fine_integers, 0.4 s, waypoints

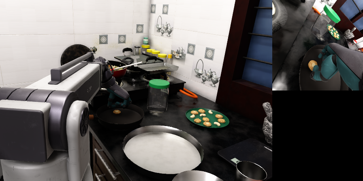R 428 420 873, -9 2 -100, 94 -33 -9, 13, tips 18 25 104, 17 71 106, 6 36 86, -9 31 78, -19 32 70. Base. Camera 18 -405 1319, 48 80 -35, 86 -50 5
42844,41999,87275,-25069,-17789,917,1325,1755,2531,10413,1746,7095,10552,581,3617,8629,-901,3090,7802,-1867,3247,7019,0,0,0

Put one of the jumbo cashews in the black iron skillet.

49970,36907,89417,-25367,-18234,1317,1122,1644,2506,10324,1733,6759,10462,573,3642,8645,-873,3053,7718,-1805,3244,6998,4,-8,4
